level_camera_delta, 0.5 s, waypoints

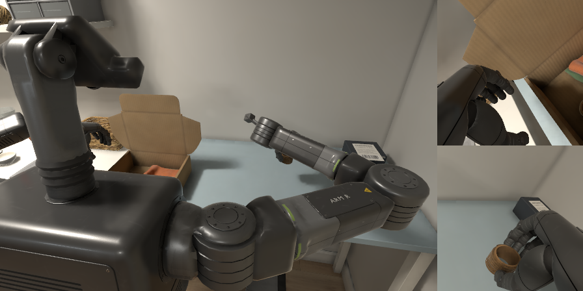R 220 454 704, 12 94 32, 83 -27 48, 35, tips 15 19 124, 20 70 125, 4 68 126, -13 64 122, -28 65 109. L -437 426 734, 6 99 16, -35 17 -92, 60, tips 15 -9 124, 21 -84 125, 4 -84 125, -12 -84 122, -27 -87 109. Base. Camera 567, -2 50 86, 100 4 0

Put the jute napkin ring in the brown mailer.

R372490527501475499485t500515497i500493499m500495499r500500500l500500500 L500500500500500500501t500501500i500500500m500500500r500500500l500500500 B500500500
